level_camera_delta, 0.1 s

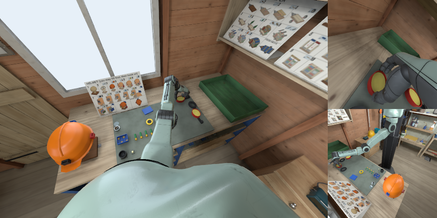R 156 720 711, 2 100 -2, 91 -1 40, 76, tips 19 7 149, 31 102 150, 9 103 150, -13 49 78. Base. Head -36 52. Camera 780, 0 78 62, 100 0 0

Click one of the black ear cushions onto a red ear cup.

R500500500500500500503t501500500i500503500m500501500r500500502 B500500500 E501500
